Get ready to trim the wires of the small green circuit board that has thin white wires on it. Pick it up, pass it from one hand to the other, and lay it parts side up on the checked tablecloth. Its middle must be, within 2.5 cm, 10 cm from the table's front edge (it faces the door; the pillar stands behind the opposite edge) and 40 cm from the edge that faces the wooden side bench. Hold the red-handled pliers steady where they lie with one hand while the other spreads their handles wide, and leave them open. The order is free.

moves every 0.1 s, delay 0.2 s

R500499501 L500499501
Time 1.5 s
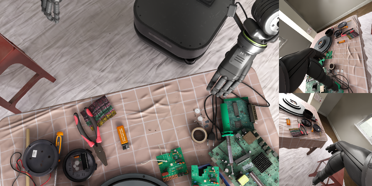C576 R447676357500600500443500418081t513490603i518589604m503590605r489590602l476588586e432624447 L553672304500600500557500582081t513510603i518411604m503410605r489410602l476412586e637613348

hold
Li501500500r500509501l500502501
Lm501500500r500536496l502520506
Li502500500m502500500r502554473l505545497
Lr502543457l506551473
Lr502520462l503532461
Lr501503481l501510471
Ll500500486
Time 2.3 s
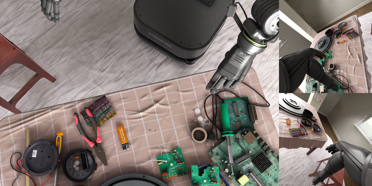C576 R447676357500600500443500418081t513490603i518589604m503590605r489590602l476588586e432624447 L553672304500600500557500582081t513510603i520411604m505410605r491464577l481458582e637613348

Lr500499496l501499495
Rm500499500
Ri498500500m500484499r500491501l500498501
Ri496500500m500463488r500464495l502480506
Ri496500500m501453468r502447473l505455497
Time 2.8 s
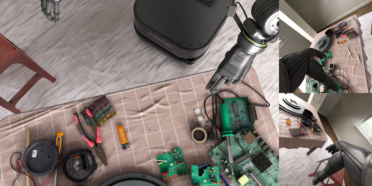C576 R447676357500600500443500418081t513490603i518589604m503589605r489590602l476588586e432624447 L553672304500600500557500582081t513511603i520411604m505410605r492466556l482467551e637613348

Ri497500500m502465463r502457456l506449473
Rm501485474l503469461
Rm501496489l502490471
Rm500499495l500500486
Rm500500496r500501496 Lt502502500i499499500m498498500
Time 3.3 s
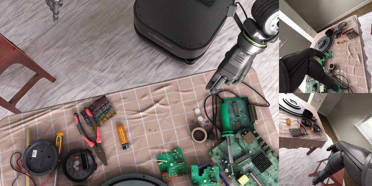C576 R447676357500600500443500418061t513490603i513589604m505537569r491533563l482532564e432624447 L553672304500600500557500582081t513511603i520411604m505410605r492466556l482467550e637613348

Rl500501498 Lt500504498i499493496m498494499
Rl500500499
Lt499502499
Rr500500499
hold
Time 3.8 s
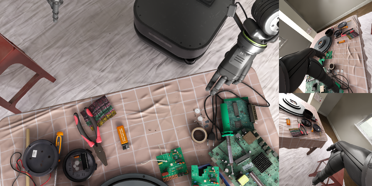C576 R447676357500600500443500418061t513489603i513589604m505537563r491534556l482533551e432624447 L553672304500600500557500582081t513514602i519408603m503406605r492466556l482467550e637613348

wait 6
L501499502
hold
hold
hold
hold
L501499500
L504497496500498501500
L511495489499494503500
L519492479499490506500e512510506
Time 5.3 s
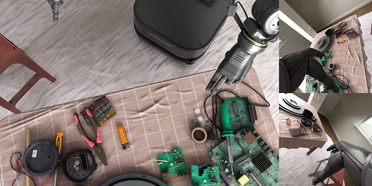C576 R447676357500600500443500418061t513489603i513589604m505537563r491534555l482532550e432624447 L554672304500600500557500582081t513515601i519407603m503405604r492466556l482467550e637614348

L529490470499485508500e518515509
L538489462500481511500e521521510
L546491456500477514500e524529511
L552496452502474516500e525539510
L555504451503472519500e522547508
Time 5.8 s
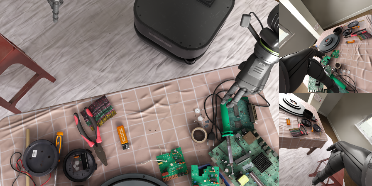C576 R447676357500600500443500418061t513489603i513589604m505537563r491534555l482532550e432624447 L562669295491600499542505590081t513515601i519407602m503405604r492466556l482467550e642618351

R500500501 L553514451506472520500e517556504
L545525453508473521500e509561499
L531536456510475522500e498567491
L511545459512479521500e485567483
L487550462514483520500e471565475
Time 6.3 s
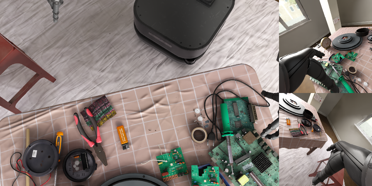C576 R447676357500600500443500418061t513489603i513589604m505537563r491534555l482532550e432624447 L580672276466594498507504600081t513515601i519406602m503405604r492466556l482467550e651636354

L459548465514489517500e454559465
L433541468513493514500e440546458
L413529471511498510500e428530454
L399516474508501504500e417514453
L392505476504504497500e406498454
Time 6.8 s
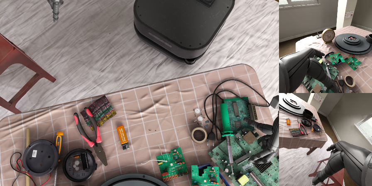C576 R447676357500600500443500418061t513489603i513589604m505537563r491534555l482532550e432624447 L571690262444582507489485598081t513515601i519406602m503405604r492466556l482467550e640660345

L392496479500506489500e399482459
L405491485498506481500e401469468
L428490492497504475500e413460478
L455489497497501472500e430457488
L479487497496498472500e445459494
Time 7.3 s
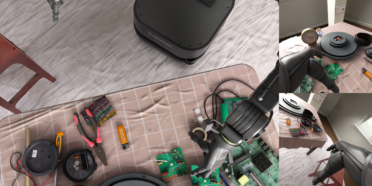C576 R447676357500600500443500418061t513489603i513589604m505537563r491534555l482532550e432624447 L533693253451586515494479598081t513515601i519406602m503405604r492466556l482467550e607660328

L495482495495496473500e456462498
L505478492494494476500e463465502
L509474491493494479500e469468503
L511472491493494482500e475473505
L511474493493494486500e479477503
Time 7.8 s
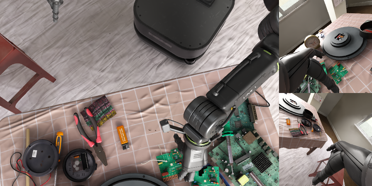C576 R447676357500600500443500418061t513489603i513589604m505537563r491534555l482532550e432624447 L527688251483598510485488598081t513515601i519405602m503405604r492466556l482467550e585645325

L509478495495495490500
L506485497496497493500
hold
L502497500
hold
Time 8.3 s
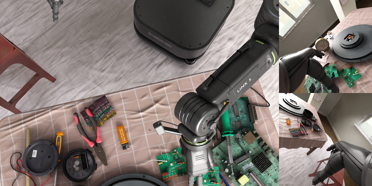C576 R447676357500600500443500418061t513489603i513589604m505537563r491534555l482532550e432624447 L531680248499600502478498597081t513515601i519405602m503405604r492466556l482467550e579636327

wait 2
R505498494499499498500t500504501i500497501
R511497486497498497500t500505501i500496501
R519495473495497493500
R526493463492496491500i500498500
R531492455490494487500i500499500
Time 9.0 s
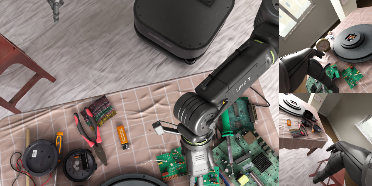C576 R448676356501600499444500417057t513493604i513586605m505537563r491534555l482532550e432624446 L531680248500600501477499597081t513515601i519405602m503405604r492466556l482467550e578636327

R534491450488493485500
R536491448487492483500
R536490447486492482500
R536491447485492482500
R535491448485492482500e513517467
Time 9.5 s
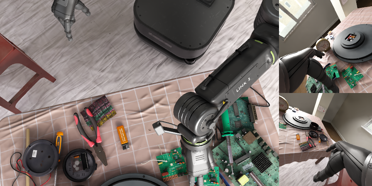C576 R459673339517598489450499414054t513494604i513584605m505537563r491534555l482532550e435627435 L531680248500600501477499597081t513515601i519405602m503405604r492466556l482467550e578636327

R535491448485491482500e515519466
R535491447485491482500e518521464
R536491446485492482500
R536492446486492482500
R535492448487493483500
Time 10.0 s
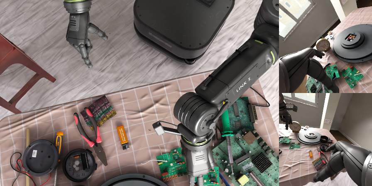C576 R473670318541588475459494409054t513494604i513584605m505537563r491534555l482532550e440633422 L531680248500600501477499597081t513515601i519405602m503405604r492466556l482467550e578636327

R532492451488494485500
R527493460490496489500
R521495469493497492500
R513497482495499495500
R507498491
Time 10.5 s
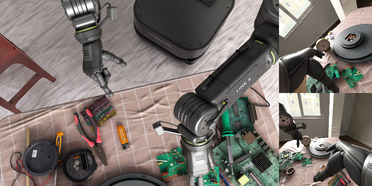C576 R487666298561573468466487407054t513494604i513584605m505537563r491534555l482532550e450642407 L531680248500600501477499597081t513515601i519405602m503405604r492466556l482467550e578636327

hold
hold
hold
hold
hold
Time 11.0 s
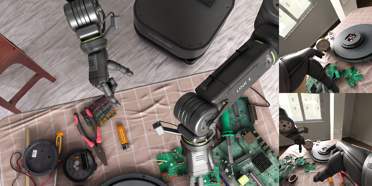C576 R490666293564568465466485407054t513494604i513584605m505537563r491534555l482532550e454645403 L531680248500600501477499597081t513515601i519405602m503405604r492466556l482467550e578636327

hold
R500498503 L500498503
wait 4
R500500502 L500501502
R500505502e502507499 L500505502e496508500
R500512502e502514499 L500512502e496515501
R500521502e502523498 L500520501e496523501
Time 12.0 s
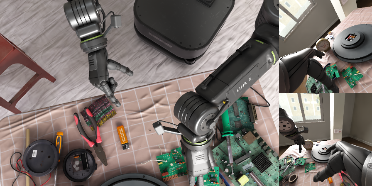C576 R490665293564568465466485407054t513494604i513584605m505537563r491534555l482532550e454644404 L531680248500600501477499597081t513515601i519405602m503405604r492466556l482467550e579635327

R500528501e502528498 L500528501e496528500
R500530501e502530499 L500530501e496530500
R501531501e502531499 L500531502e497531500
R501529502e502530499 L500528502e497530501
R501529502e501532499 L500529502e498532501
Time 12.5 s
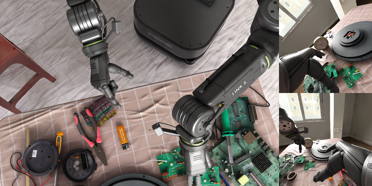C576 R490673293564569466466485407054t513494604i513584605m505537563r491534555l482532550e454651404 L531687248500600501477499597081t513515601i519405602m503405604r492466556l482467550e579643327

R500529502e501532499 L500529502e497531500
R500526502e502529499 L500527502e496529500
R500527501e502528499 L501526501e496529500
R500527501e502529499 L501526501e497529501
R500527501e502530499 L501527502e497530501
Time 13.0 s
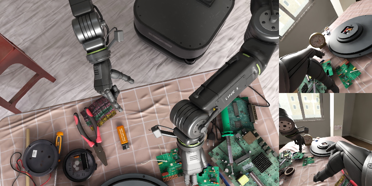C576 R490685293564568466466485407054t513494604i513584605m505537563r491534555l482532550e454663404 L531699248500600501477499597081t513515601i519405602m503405604r492466556l482467550e579654326

R500529502e501532499 L500530502e497532500
R500528502e501531499 L500528502e497531500
R500528502e501531499 L500528501e497531501
R500527501e502530499 L500526501e496529501
R500525501e502529499 L500524501e496529501
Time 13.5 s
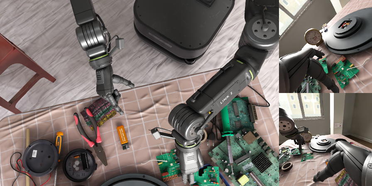C576 R490696293564569465466485407054t513494604i513584605m505537563r491534555l482532550e454673404 L531710248500600501477499597081t513515601i519405602m503405604r492466556l482467550e579665326

R500520501e502526499 L500520502e496526501
R500513502
hold
hold
hold
